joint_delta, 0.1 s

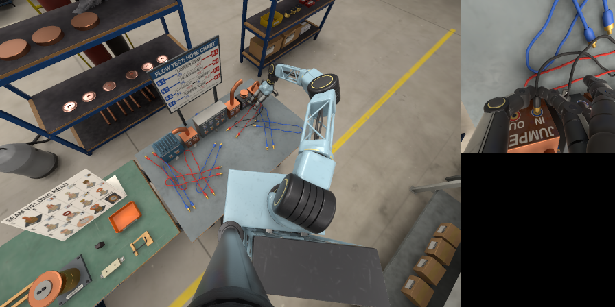R joints 21 91 53 53 -51 62 -115, 897 46 60, -11 20 -97, -67 71 22, 1, tips 0 -16 177, 30 95 176, 0 8 179, -30 94 176. Torso joints 781. Base. Head 5 68. Camera -3 208 1058, 38 4 -92, 10 -100 0

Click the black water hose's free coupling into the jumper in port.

R491504504483499516466499t500524488i500500500m500467480r500500500 B500500500 E499500
